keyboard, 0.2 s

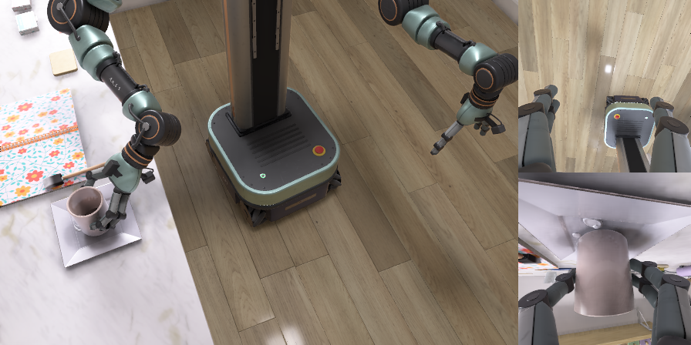R -357 878 478, -66 59 -47, 58 0 -81, 67, tips 0 -44 145, 12 41 146, -12 39 146. L 508 971 735, 0 100 0, -88 0 -47, 126, tips 0 75 145, 12 -74 147, -12 -74 147. Camera 1685, 0 84 55, 100 0 0

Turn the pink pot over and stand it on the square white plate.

R> a1 f5 x15
